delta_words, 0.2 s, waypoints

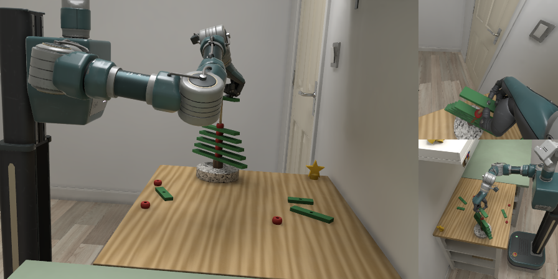R 49 156 1339, -17 97 20, 76 0 65, 11, tips 18 28 107, 18 63 108, 6 44 67, -10 41 59, -22 41 54. Base. Camera 409, 1 21 98, 100 -5 0

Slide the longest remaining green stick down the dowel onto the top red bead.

R down 16 close 3t499501499i500496498m500500500r500500500l500500499 B500500500
